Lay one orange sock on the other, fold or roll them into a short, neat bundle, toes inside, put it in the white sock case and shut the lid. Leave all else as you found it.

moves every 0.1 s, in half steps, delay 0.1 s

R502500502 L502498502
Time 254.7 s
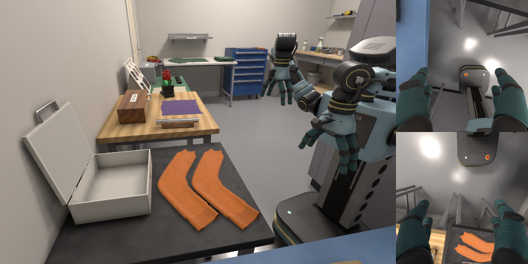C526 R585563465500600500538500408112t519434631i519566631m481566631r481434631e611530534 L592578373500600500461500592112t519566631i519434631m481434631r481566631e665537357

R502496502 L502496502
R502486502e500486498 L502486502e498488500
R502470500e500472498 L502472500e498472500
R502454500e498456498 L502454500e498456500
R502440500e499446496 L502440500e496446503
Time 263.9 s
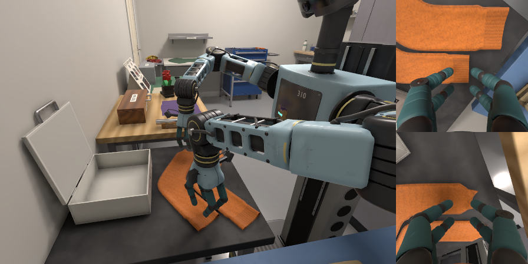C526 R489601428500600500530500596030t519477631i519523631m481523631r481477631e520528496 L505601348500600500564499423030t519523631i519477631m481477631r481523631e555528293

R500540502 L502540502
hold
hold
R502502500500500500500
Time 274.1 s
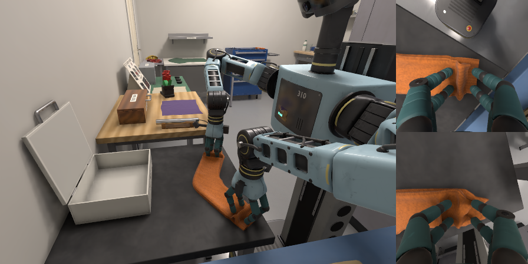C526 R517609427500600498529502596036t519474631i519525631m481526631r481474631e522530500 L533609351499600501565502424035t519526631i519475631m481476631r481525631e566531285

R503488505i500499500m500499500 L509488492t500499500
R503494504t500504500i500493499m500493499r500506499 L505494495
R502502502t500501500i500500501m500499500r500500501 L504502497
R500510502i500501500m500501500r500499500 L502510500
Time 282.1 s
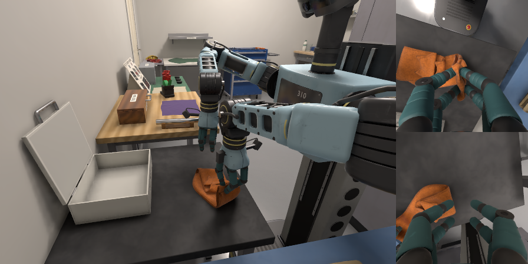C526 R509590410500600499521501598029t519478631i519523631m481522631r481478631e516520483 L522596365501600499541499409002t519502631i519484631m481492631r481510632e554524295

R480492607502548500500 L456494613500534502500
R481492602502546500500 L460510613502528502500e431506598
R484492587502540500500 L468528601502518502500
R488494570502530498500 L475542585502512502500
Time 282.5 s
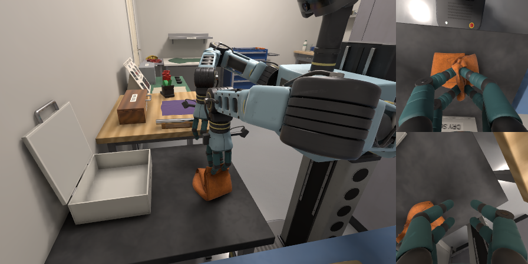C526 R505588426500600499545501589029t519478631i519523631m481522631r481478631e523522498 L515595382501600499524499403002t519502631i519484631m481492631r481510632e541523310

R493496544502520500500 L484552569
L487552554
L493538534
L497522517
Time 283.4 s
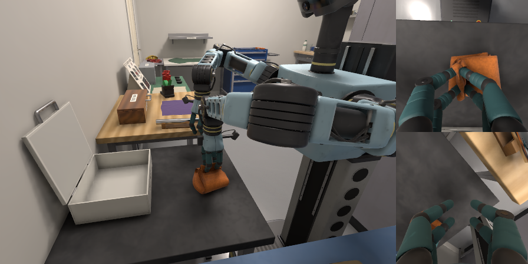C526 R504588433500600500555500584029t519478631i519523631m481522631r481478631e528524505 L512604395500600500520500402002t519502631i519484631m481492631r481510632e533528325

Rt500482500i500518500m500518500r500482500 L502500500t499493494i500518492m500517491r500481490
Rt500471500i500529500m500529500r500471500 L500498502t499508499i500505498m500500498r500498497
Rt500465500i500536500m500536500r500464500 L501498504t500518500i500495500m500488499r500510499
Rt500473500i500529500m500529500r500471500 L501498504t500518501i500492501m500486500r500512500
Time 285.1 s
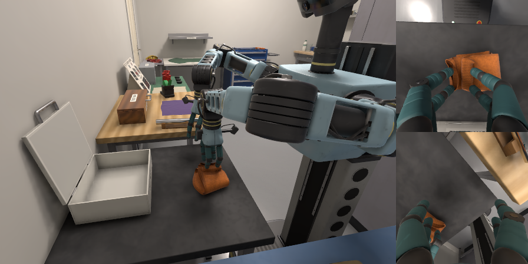C526 R504588433500600500555500584112t519434631i519566631m481566631r481434631e528524505 L511599397500600500520500402029t519522631i519478631m481478631r481522631e533526326

R503500495500502500500 L519448424
R506500480500508500500 L525454397
R509500463500518500500 L528458380e564484395
R512500440500528500500 L530464371e575490390
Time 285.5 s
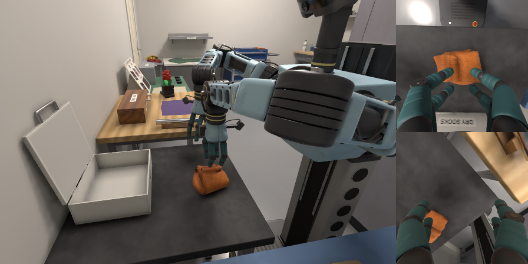C526 R504588432500600500557500582112t519434631i519566631m481566631r481434631e527524505 L514591386500600500520500402029t519522631i519478631m481478631r481522631e538522317

R516502423500538500500 L531470367e584498392
R518502410500544500500 L533474364e593506397
R519502406500546500500e461472410 L533476364e598514404
R521502404500548500500 L533476366e602520413
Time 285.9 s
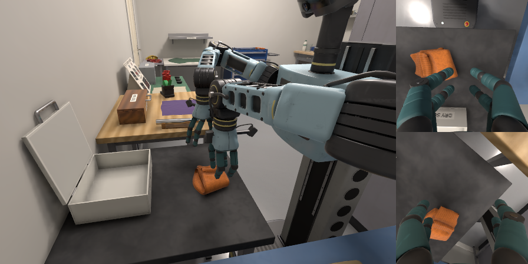C526 R506589421500600500572500570112t519434631i519566631m481566631r481434631e522521496 L518586365499600501520501402029t519522631i519478631m481478631r481522631e550521299

R523502403498548500500 L530476373e602524423
R521502404498548500500 L528480392
R521504406498548500500 L523484413
R519504406498546500500 L515492446
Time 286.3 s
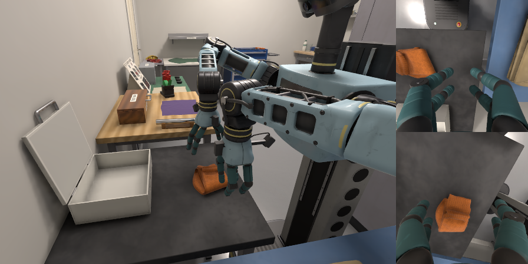C526 R509589405500600501587499549112t519434631i519566631m481566631r481434631e516517481 L522582346499600501520501402029t519522631i519478631m481478631r481522631e567525286

R520504410498546500500 L508496472
R516502423498540500500
R514502440498532500500
R509500463
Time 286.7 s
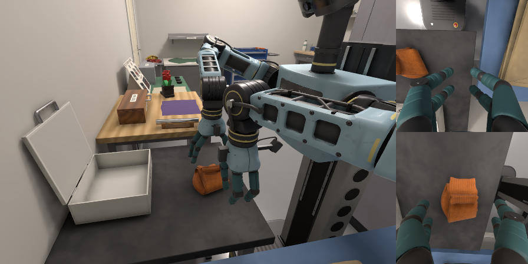C526 R511590392500600501596499527112t519434631i519566631m481566631r481434631e514516467 L523582341500600500520500402029t519522631i519478631m481478631r481522631e572527283

R506500482498510500500 L502498502
hold
hold
hold
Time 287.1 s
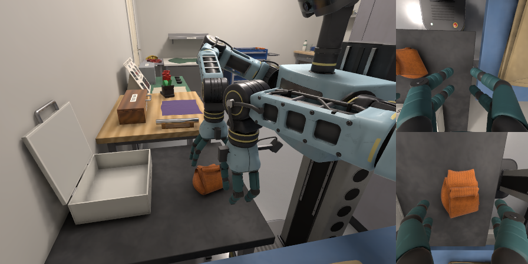C526 R512590388500600500598500520112t519434631i519566631m481566631r481434631e514516462 L523582341500600500520500402029t519522631i519478631m481478631r481522631e572527283

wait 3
R501498504 L500498502
hold
hold
R500500502
R500500502
hold
hold
R501520504
R499542504
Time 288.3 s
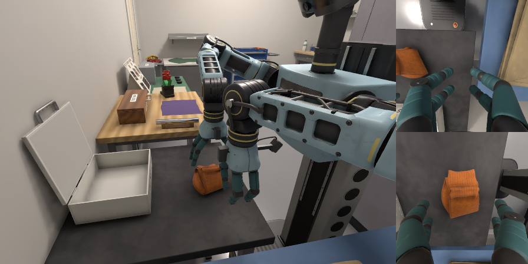C526 R512590388500600500598500521112t519434631i519566631m481566631r481434631e514516462 L523582341500600500520500402029t519522631i519478631m481478631r481522631e572527283

R499562506
R497572505
R499572506
R501568504
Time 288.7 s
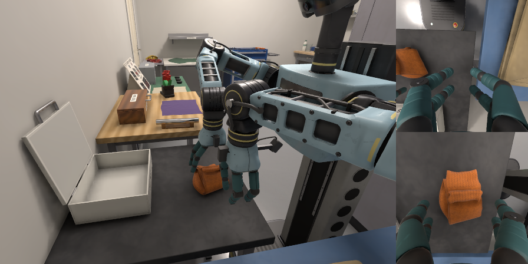C526 R511598389501600500598499520112t519434631i519566631m481566631r481434631e512519461 L523582341500600500520500402029t519522631i519478631m481478631r481522631e572527283

R501562504
R502554502
R502538502
hold
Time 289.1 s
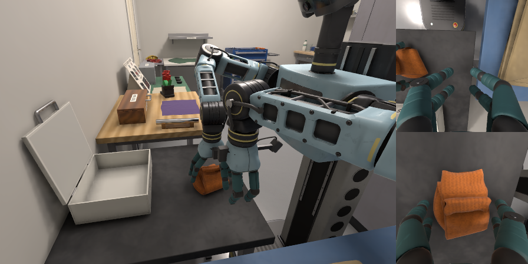C526 R511608389501600500598499520112t519434631i519566631m481566631r481434631e511524460 L523582341500600500520500402029t519522631i519478631m481478631r481522631e572527283

hold
hold
hold
Rt500506500i500494500m500494500r500505500 L494494501496506503500t500506500i500495500m500494500r500506500
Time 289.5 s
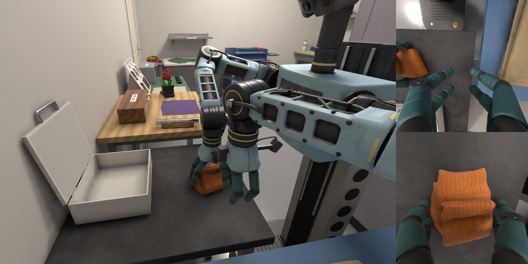C526 R511611389500600500598500521112t519434631i519566631m481566631r481434631e510525459 L523582341500600500520500402029t519522631i519478631m481478631r481522631e572527283

R500500502t500512500i500488500m500488500r500511500 L485490499491514506500t500518500i500483500m500482500r500518500
Rt500512500i500488500m500488500r500511500 L474484495486524509500t500528500i500471500m500471500r500529500
Rt500511500i500489500m500489500r500511500 L468480492480530512500t500531500i500467500m500468500r500533500
Rt500511500i500489500m500489500r500510500 L463476491479534515500
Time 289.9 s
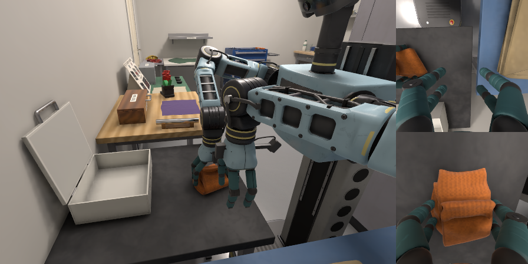C526 R511611389500600500598500520092t519446631i519555631m481555631r481445632e510525459 L520580340497600496513496401070t519544632i519458632m481458632r481542632e571526283

Rt500510500i500489500m500489500r500511500 L459474490477536517500t500511499i500487499r500513499
Rt500504500i500496500m500496500r500509500 L459474490477538517500
Rt500503500i500496500m500496500r500503500 L459474490477538515500e485480515
Ri500497500m500496500r500503500e502494498 L459474490477538515500e488480513
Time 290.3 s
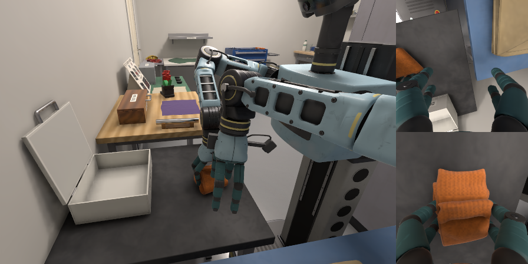C526 R511611389500600500598500521074t519456631i519546631m481546631r481455632e510525459 L513576338485598484491483402103t519560631i519441631m481441631r481559631e567523286

Rt500506500i500491500m500490500r500508500 L459474490475538516500
Rt500513499i500481499m500480499r500519499 L461474490475540518500
Rt500518497i500473496m500473496r500527496 L461474490475540518500
Ri500480496m500481496r500520496 L461474488477540517500
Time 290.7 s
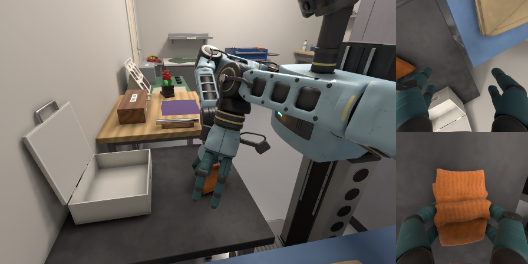C526 R511611389500600500598500521052t519465631i519534631m481533631r481466631e511524459 L507573336475594477475471408104t519560631i519440631m481441631r481560631e566521288

Rt500511498i500488497m500488497 L459474488477538517500
Rt500507501i500496500m500496500r500505500 L459476488477538517500
Rt500504501i500500501m500499501r500501501 L461476488475538518500
Ri500502501m500500501 L461476488475538518500
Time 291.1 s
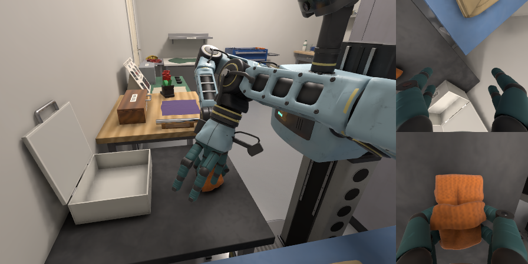C526 R511611389500600500598500521024t519479629i519519629m481520629r481479629e511524459 L500569334462588473460458419104t519560631i519440631m481441631r481560631e566520288

Ri500501501 L461474488475538516500
Rt500500501i500501501r500501500 L461474488477538515500
R502496502i500501501m500500501r500500501 L459474488477538517500
R502478502 L459476488477538517500e515500493
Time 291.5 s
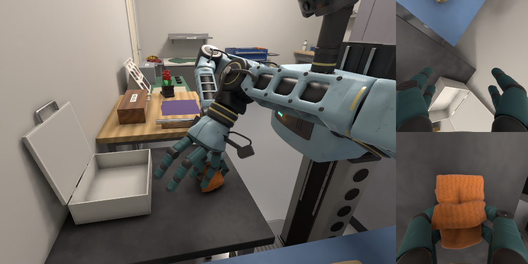C526 R511611389500600500598500521027t519479630i519521630m481522630r481478630e511524459 L493565332449581471449444435104t519560631i519440631m481441631r481560631e567520287

R502458502 L461476488477538517500
R498438502 L461474488475538518500
R494428501 L461474488475538518500
R481418498 L460474486477540517500
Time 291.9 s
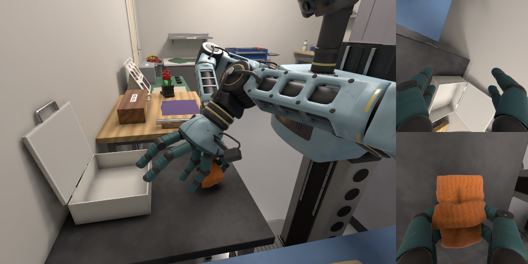C526 R511605389500600500598500520028t519479631i519522631m481523631r481476631e511522460 L486561330436572474443432454104t519560631i519440631m481441631r481560631e570520286

R468410494 L460474486477540517500
R453404491 L460476486477538515500
R447404491 L463478487477536515500
R449414492 L467480491481530514500
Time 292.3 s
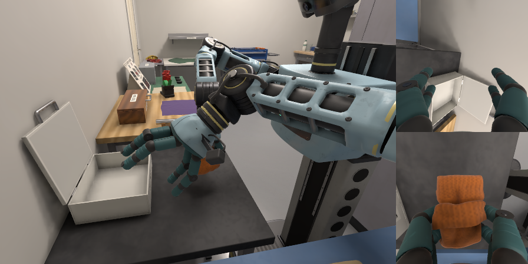C526 R506591388500600500598500520028t519479631i519522631m481523631r481476631e513518462 L479557327426564480441423475104t519560631i519440631m481441631r481560631e573522284

R458430495 L474484491484526512500
R475454497 L485488495
hold
hold
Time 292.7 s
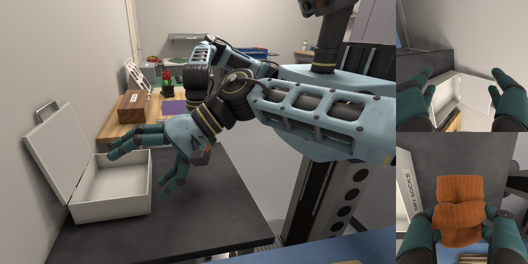C526 R499580387501600500598499520028t519479631i519522631m481523631r481476631e514515461 L475555326420558485443419489104t519560631i519440631m481441631r481560631e575524283

hold
Rm500499500
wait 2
B501500500
B502500500
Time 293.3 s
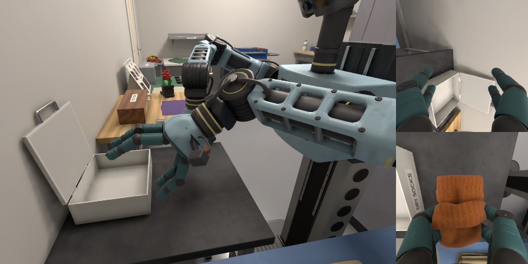C526 R499580387500600500598500521028t519479631i519522631m481523631r481476631e514515461 L474555326420558485443418490104t519560631i519440631m481441631r481560631e575524282

B504500500
R500500502 B505500500
B507500500
B508500500
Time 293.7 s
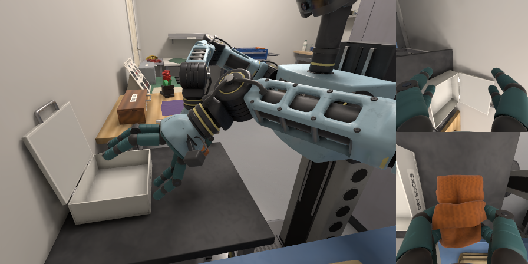C526 R497580386500600500598500521028t519479631i519522631m481523631r481476631e513515461 L473555326420558485443418490104t519560631i519440631m481441631r481560631e573524282

B509500500
B510500500
B510500500
B510500500
